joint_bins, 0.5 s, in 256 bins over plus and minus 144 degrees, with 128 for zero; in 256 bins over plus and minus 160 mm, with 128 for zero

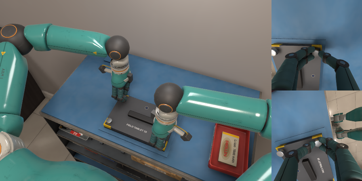R joints 125 65 -76 132 106 -86 -71, 359 -102 54, 0 0 -100, -97 24 0, 9, tips 0 -12 146, 12 13 147, -12 13 147. L joints 129 60 -86 108 -75 84 73, 476 96 53, 0 0 -100, 100 -3 0, 8, tips 0 13 145, 12 -13 146, -12 -13 146. Torso joints 356. Base. Camera 64 -163 700, 55 27 -79, 41 -91 -4

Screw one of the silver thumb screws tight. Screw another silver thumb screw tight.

131 129 124 129 129 130 183 0 128 128 128 128 129 129 128 129 128 125 128 132 128 126 130 73 0 128 128 128 128 128 128 128 128 128 128 128 128 128
